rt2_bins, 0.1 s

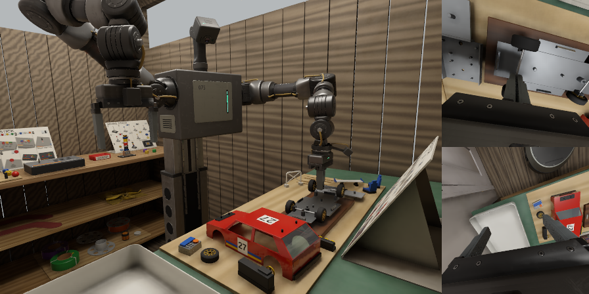R 394 -486 1146, 0 0 -100, 0 100 0, 110. L 539 144 919, 0 0 -100, 11 -99 0, 3. Base. Camera 960 -720 1215, -73 66 -16, 68 74 -3

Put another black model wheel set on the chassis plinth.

0 128 128 128 128 128 128 0 128 128 124 128 128 128 255 128 128 128
